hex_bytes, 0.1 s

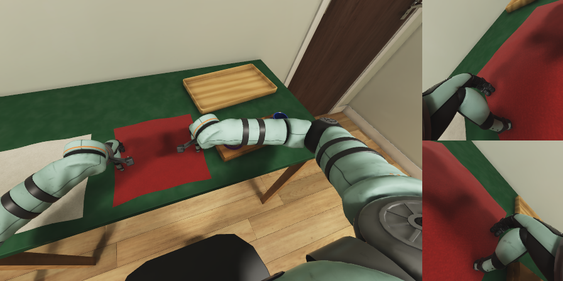R -32 520 367, -1 100 1, -29 -1 96, 60, tips 13 3 105, 18 76 106, 3 76 105. L -275 520 288, 0 100 1, 29 1 -96, 60, tips 13 -3 104, 17 -75 106, 4 -76 105. Base. Camera 532, 4 81 58, 100 -5 0

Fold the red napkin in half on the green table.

80080080080080080041A8008008008008008008008008008037FD807800800800429800800800800800800800800800800800800
